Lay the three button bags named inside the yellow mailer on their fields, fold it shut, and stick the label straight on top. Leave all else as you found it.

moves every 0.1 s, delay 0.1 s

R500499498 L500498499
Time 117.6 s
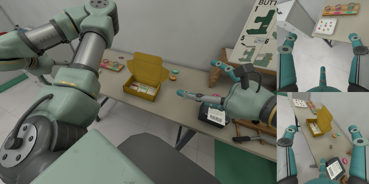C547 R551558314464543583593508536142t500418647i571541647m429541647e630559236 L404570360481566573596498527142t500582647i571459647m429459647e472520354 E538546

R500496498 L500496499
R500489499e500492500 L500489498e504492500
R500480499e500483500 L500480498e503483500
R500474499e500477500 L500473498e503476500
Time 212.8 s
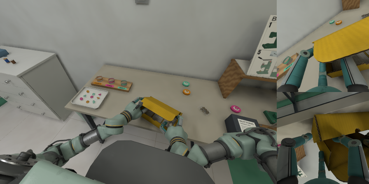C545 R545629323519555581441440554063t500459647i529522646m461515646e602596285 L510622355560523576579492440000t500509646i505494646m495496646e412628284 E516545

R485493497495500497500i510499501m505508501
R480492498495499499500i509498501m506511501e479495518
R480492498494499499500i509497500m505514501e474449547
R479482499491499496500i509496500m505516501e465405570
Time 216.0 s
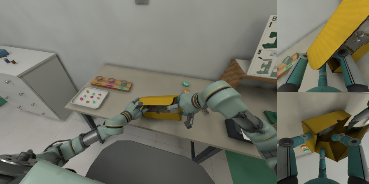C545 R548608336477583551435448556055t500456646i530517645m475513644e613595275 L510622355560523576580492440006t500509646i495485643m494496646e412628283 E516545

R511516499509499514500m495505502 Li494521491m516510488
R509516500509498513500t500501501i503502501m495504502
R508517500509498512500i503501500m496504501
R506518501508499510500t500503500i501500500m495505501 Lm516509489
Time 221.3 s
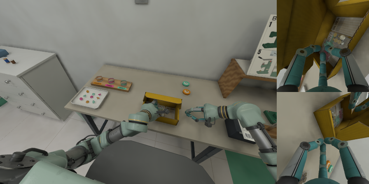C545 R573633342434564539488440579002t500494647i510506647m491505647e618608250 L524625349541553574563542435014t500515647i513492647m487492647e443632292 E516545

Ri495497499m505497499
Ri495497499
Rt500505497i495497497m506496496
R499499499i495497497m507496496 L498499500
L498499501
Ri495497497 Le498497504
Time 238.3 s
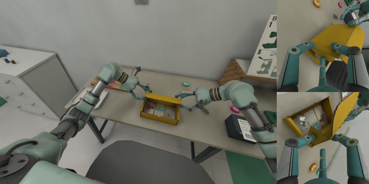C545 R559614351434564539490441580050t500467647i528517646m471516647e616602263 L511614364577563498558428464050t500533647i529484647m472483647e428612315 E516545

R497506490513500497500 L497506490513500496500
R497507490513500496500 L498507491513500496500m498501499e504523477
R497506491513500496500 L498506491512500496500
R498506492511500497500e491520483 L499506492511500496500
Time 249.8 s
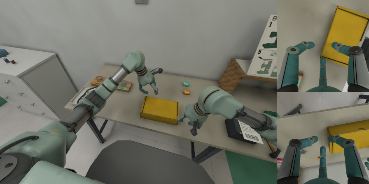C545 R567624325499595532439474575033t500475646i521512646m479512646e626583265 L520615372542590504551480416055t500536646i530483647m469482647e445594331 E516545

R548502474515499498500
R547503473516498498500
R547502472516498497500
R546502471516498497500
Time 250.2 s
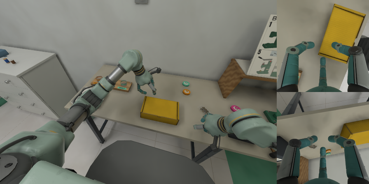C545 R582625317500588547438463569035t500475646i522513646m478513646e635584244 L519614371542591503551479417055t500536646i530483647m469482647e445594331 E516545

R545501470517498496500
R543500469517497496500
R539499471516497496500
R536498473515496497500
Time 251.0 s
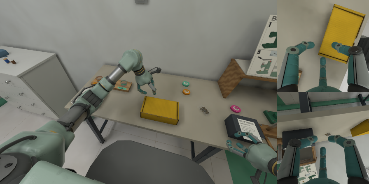C545 R612626299502564577430446547035t500474646i522513646m478513646e642554201 L519614371542591503551479417055t500536646i530483647m469482647e445594331 E516545

R524499482511496497500
R525499483510496497500
R525498484510496497500
R525499486510496498500
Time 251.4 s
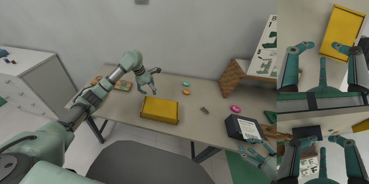C545 R621625293501554584427443537035t500474646i522513646m478513646e641545196 L519614371542591503551479417055t500536646i530483647m469482647e445594331 E516545

R525501487511495498500
R526502489511494498500
R522504495510492499500
R515506506507490500500
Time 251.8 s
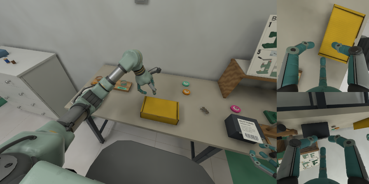C545 R632626288496541591423441524035t500474646i522513646m478513646e641545194 L519614371542591503551479417055t500536646i530483647m469482647e445594331 E516545

R508507511504491500500
R503504508
hold
R498498500500499500500
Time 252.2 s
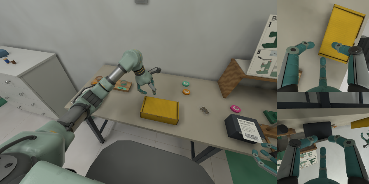C545 R635629291488537592421440514035t500474646i522513646m478513646e641549196 L519614371542591503551479417055t500536646i530483647m469482647e444594331 E516545

hold
hold
hold
hold
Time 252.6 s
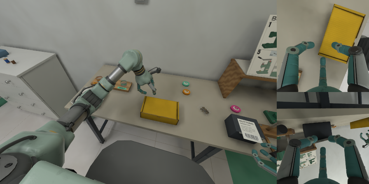C545 R635629291487537592421440513035t500474646i522513646m478513646e641549196 L519614371542591503551479417055t500536646i530483647m469482647e445594331 E516545

hold
L498498499
R498498500
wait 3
R498499513
R497500527
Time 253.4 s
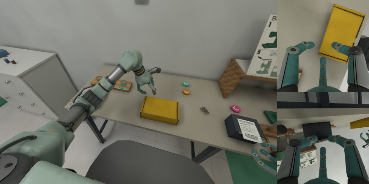C545 R635628291487537592421439513035t500474646i522513646m478513646e641549196 L518614371542591503551479417055t500536646i530483647m469482647e444594331 E516545

R496501532
R496501526 L499499500
R497500514
hold
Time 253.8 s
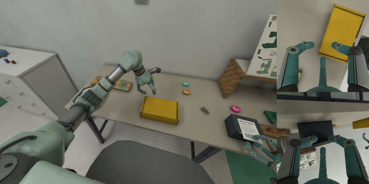C545 R634629301487537592421440513035t500474646i522513646m478513646e642555199 L518614371542591503551479417055t500536646i530483647m469482647e444594331 E516545

R499498500
Rt500504500i497498500m503498500
hold
R499498500t500505500i497498500m503498500
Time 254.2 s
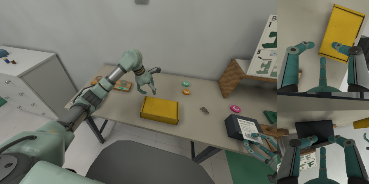C545 R634629302487537592421440513031t500477646i521512646m479512646e642556200 L518614371542591503551479416055t500536646i530483647m469482647e444594331 E516545

Rt500504500i497498500m503498500
Rt500504500i497498500m503498500
R498498499t500504500i496498500m504498500
Rt500504500m504498500
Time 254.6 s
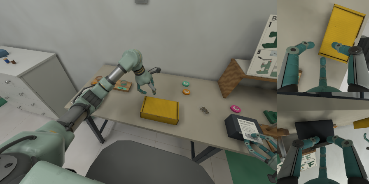C545 R634629303487537592421439513022t500482646i517510646m483510646e642556200 L518614371542591503551479417055t500536646i530483647m469482647e444594331 E516545

Rt500504500i496498500m504498500
Rt500504500i496498500m504498500
R499498499t500504500i496498500m504498500
Rt500504500i496498500m504497500
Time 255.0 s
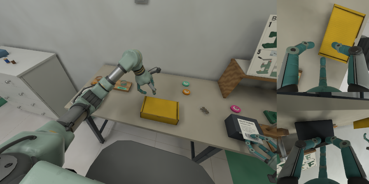C545 R634629302487537592421440513012t500487646i513507646m487508647e642556200 L518614371542591503551479417055t500536646i530483647m469482647e444594331 E516545

Rt500504500i496498500m499500500
Rt500504500i496498500
Rt500505500i496497500
Rt500505500i496497500
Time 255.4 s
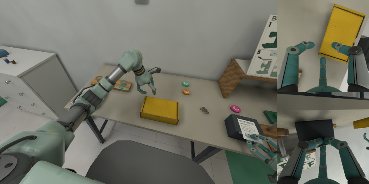C545 R634629302487537592421440513006t500492646i508505647m487508647e642556200 L518614371542591503551479417055t500536646i530483647m469482647e444594331 E516545

Ri496497500
Rt500503498i495497497m505497498
Rt500504498i494496497m507496498
R498497499t500504498
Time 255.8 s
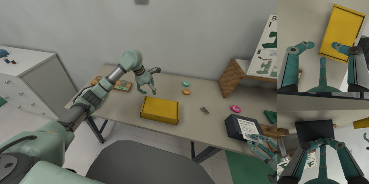C545 R634629302487537592421440513003t500494647i507505648m487508647e642556200 L518614371542591503551479417055t500536646i530483647m469482647e444594331 E516545

Ri495496497m505497498
R499497499t500506497i493495495m507496496
Rt500509495i488493492m511494494
R499496499i489493493m510494494
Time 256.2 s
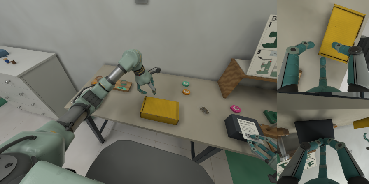C545 R634629302487537592421440513001t500495647i506504647m489506646e642555199 L518614371542591503551479417055t500536646i530483647m469482647e444594331 E516545

R498489498i488492492m510494494
R498479497t500510495i487491491m512493493
R497465495t500511494i486490490m513493492
R495454495t500510495i488491492m511494494
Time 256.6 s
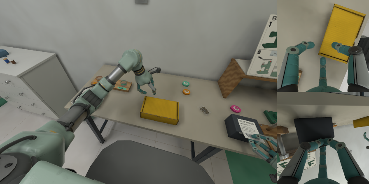C545 R634625302487537592421439513000t500495646i506505647m491505645e641551197 L518614371542591503551479417055t500536646i530483647m469482647e444594331 E516545

R488451499t500509495m510495494
R480455504501499500500i488492492
R470467510
R463480515502498499500
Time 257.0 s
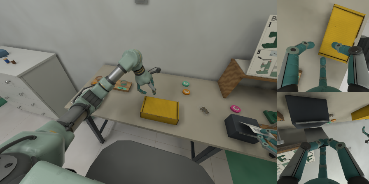C545 R630608302487537592421440513000t500496646i505505647m491505645e640542193 L518614372542591503551479417055t500536646i530483647m469482647e444594331 E516545

R457489518502497499500
R455494519e507517520 Le501500500
R454496520502498500500e507524522 Le504502499
R455499519501498500500
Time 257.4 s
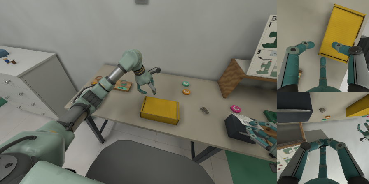C545 R617604308485535592421440509000t500496646i505505647m491505645e641545196 L518614371542591503551479417055t500536646i530483647m469482647e444594331 E516545

R456500519502498499500
R455500519
R451501520501498499500
R449502521501498499500
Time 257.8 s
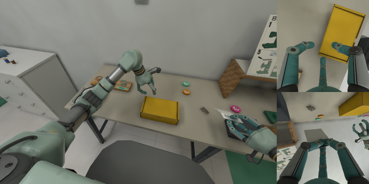C545 R599605317483533593420440507000t500496646i505505647m491505645e642567205 L519614371542591503551479417055t500536646i530483647m469482647e445594331 E516545

R448503521501498499500
R448504520501498500500
R448503520
R449504519e478548549
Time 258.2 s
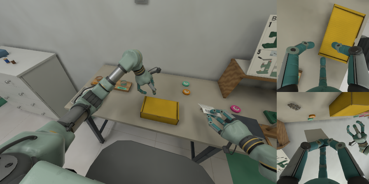C545 R583606323481532593420440504000t500496646i505505647m491505645e639583215 L518614371542591503551479417055t500536646i530483647m469482647e445594331 E516545

R448504519500499499500e473546550
R448505519501499499500e468544548
R448505519e463543546
R449506518e459540544
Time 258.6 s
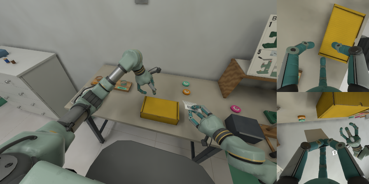C545 R562608332480531593420441502000t500496646i505505647m491505645e626604236 L519614371542591503551479417055t500536646i530483647m469482647e445594331 E516545

R449506518500499500500
R449506517
R450507517
R454507514
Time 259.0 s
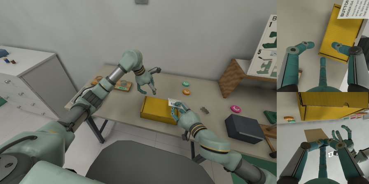C545 R544611338479531593420441502000t500496646i505505647m491505645e610617250 L519614371542591503551479417055t500536646i530483647m469482647e445594331 E516545

R462505512
R477503506
hold
hold
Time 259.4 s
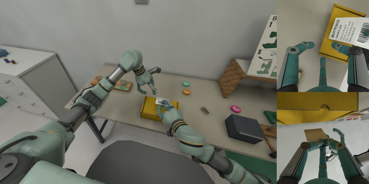C545 R532613342479531593419441502000t500496646i505505647m491505645e600622255 L519614371542591503551479417055t500536646i530483647m469482647e446594331 E516545

hold
hold
hold
hold
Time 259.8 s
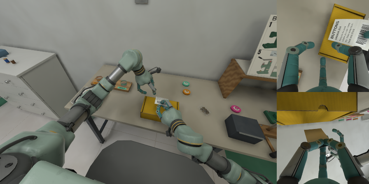C545 R532613342479531593420441502000t500496646i505505647m491505645e600622255 L519614371542591503551479417055t500536646i530483647m469482647e445594331 E516545

R501499499
hold
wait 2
R500500499 L501499498
R499505502500500499500 L511500496
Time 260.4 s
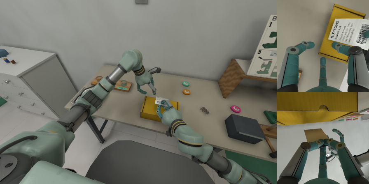C545 R532613342479531593420441502000t500496646i505505647m491505645e600622255 L519614371542591503551479417055t500536646i530483647m469482647e445594331 E516545

R499511504500500497500 L522501493
R499515506499500497500 L532502491
R500516505499499497500 L535502490e531502498
R500516502 L536504490e533503496
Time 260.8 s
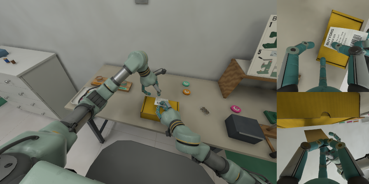C545 R532618344480533592418443502000t500496646i505505647m491505645e600622255 L528615369542591503551479417055t500536646i530483647m469482647e453594331 E516545

R500516497 L534505489e532504495
R499515494500500499500 L532509488
R499513494 L528513488
R499508496 L519519491
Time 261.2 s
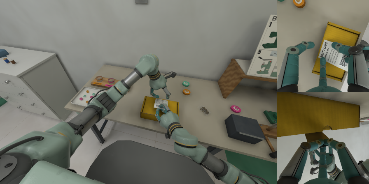C545 R532624343480533592417444502000t500496646i505505647m491505645e600623252 L540619365542591503551479417055t500536646i530483647m469482647e463596329 E516545

L510522494
L503519497
L500514499
L497512499
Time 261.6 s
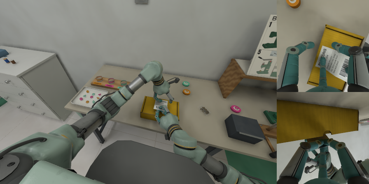C545 R532626343480533592417444502000t500496646i505505647m491505645e600624251 L543625364542591503551479416052t500536646i530483647m472484645e465600326 E516545

Ri489491492 L495514499
R499498498t500504497i493494495m506497497 L495512499m493495503
Rt500495499i502499498m500500499 Lm489492505
R499498496t500490500i507502500m496503501 Lm485490506
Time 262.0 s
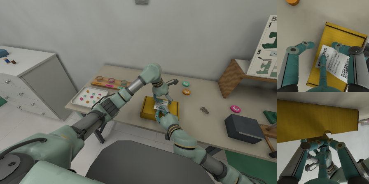C545 R532625343480533592417445502000t500494646i506504646m491504645e600624251 L542627364542591504551480416046t500536646i530483647m480490642e464601326 E516545

R499499495t500491501i508504501 L499507499m483488507
R499499493t500492502m496503502 Lm480486507
R498498492t500493502i506506502m498501501 Lm478484508
R498498491t500494501e502500497 Lm476482508
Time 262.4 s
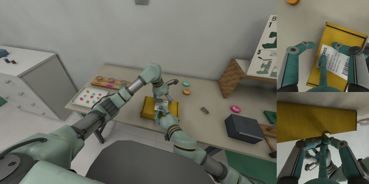C545 R531625342480533592417444502014t500484647i512506646m487508647e600624250 L542627364542591504551480416046t500536646i530483647m479490642e464601326 E516545

R498499491e502500497 Lm474481507
R498499491 L499506500m473480506
R498500490t500503499 L500504500m471479506
R498500493t500503499 L501503500m470479505
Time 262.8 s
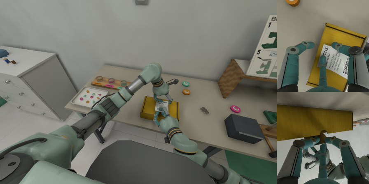C545 R531625339480533592417444502016t500482647i513507646m487508647e600625249 L543626365542591504551480416050t500536646i530483647m476485645e465601326 E516545

R499499497 Lm470480504
Rt500502500 Lm471481503
Lm472482503
Lm472482503
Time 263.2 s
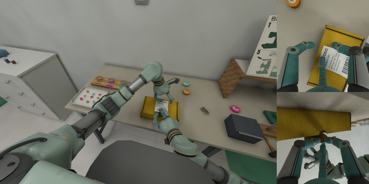C545 R530625338480533592417444502015t500484647i513507646m487508647e600625249 L544625364542591504551480416053t500536646i530483647m473483646e465600327 E516545

Lm471483502
hold
R499500501 Lm471483502
R498500501 Lm471483502
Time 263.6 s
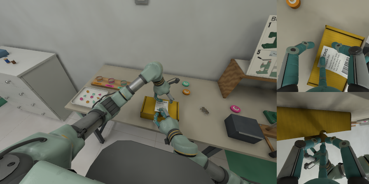C545 R530625338480533592417444502014t500485647i513507646m487508647e599625249 L544625364542591504551480416053t500536646i530483647m472483646e465600327 E516545

Lm470483502
hold
hold
R499499498 L494512499499500500500m469483502
